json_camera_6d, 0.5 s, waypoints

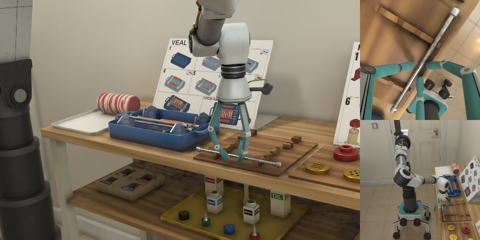R 141 89 1167, 6 96 28, -60 26 -75, 28, tips 0 -21 199, 17 10 200, -18 10 199. Base. Camera 1251, -6 -96 -28
{"arm": {"position": [0.141, 0.089, 1.167], "rotation": [0.795, 0.124, -0.593, -0.603, 0.259, -0.755], "gripper": 0.028, "thumb": [0.000, -0.021, 0.199], "index": [0.017, 0.010, 0.200], "middle": [-0.018, 0.010, 0.199]}, "base": [0.000, 0.000, 0.000]}

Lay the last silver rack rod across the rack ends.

{"arm": {"position": [0.142, 0.094, 1.168], "rotation": [0.796, 0.123, -0.593, -0.603, 0.260, -0.754], "gripper": 0.020, "thumb": [0.000, -0.016, 0.199], "index": [0.013, 0.007, 0.200], "middle": [-0.014, 0.007, 0.199]}, "base": [0.000, 0.000, 0.000]}
